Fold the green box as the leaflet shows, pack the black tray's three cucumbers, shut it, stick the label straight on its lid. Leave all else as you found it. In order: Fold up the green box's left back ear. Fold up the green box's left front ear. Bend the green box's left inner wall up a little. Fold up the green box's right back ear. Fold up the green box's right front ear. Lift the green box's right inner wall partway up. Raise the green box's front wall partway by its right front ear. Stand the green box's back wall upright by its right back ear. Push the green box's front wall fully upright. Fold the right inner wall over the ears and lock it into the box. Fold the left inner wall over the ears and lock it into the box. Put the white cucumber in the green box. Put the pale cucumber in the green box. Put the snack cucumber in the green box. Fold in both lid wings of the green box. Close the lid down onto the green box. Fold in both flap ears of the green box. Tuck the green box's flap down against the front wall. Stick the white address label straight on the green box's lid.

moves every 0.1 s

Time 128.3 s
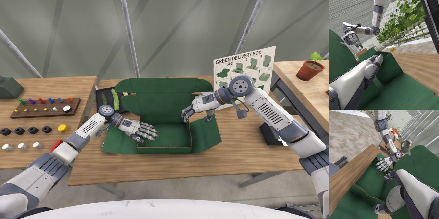C552 R536624333492600501400492502077t516503625i523594626m506595625r490541566l478540559e612598275 L469667328543586473416549522029t551395575i527356597m504346602r483355597l460377585e406614277 E500553

R547478499t499510500i501489500m500488500
R555485500499501500500t500510500i501488500m500488500e530475479
R559496502499501500500t500505500i500490500m500488500 Lt501502503
R560507503t500503500i500496500m500495500
R556515503t500502500i500498500m500497500
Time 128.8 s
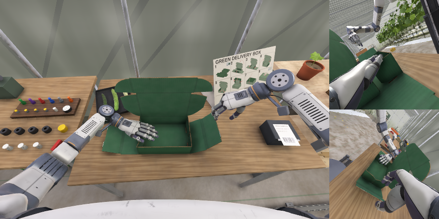C552 R565621333491600501400491503054t515512625i524580626m506581626r490541566l478540559e625587264 L469667328543586473416549522029t550395575i527356597m504346602r483355597l460377585e406614277 E500553

R548528503
R537544504i500497500m500497500
R523555503500500497500t501510499i499494500m500494499r500500498l501500499 L499513497t501502502
R509556503500500492500t500501500i499500500m500500499r500499500l501499500
R494553502499500488500i500502500m500502500r500500501
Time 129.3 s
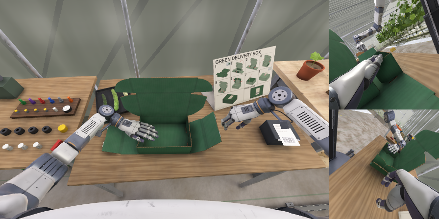C552 R579644333497600501400497503045t515517625i523577626m506577625r490540565l479539559e626590258 L469667328543586473416549522029t549395575i527356597m504346602r483355597l460377585e406614277 E500553

R481549502499500487500r500500501l500500501
R469539502500500490500
R460520502 Lt501501502
R458500501500500501500
R463486501500500507500
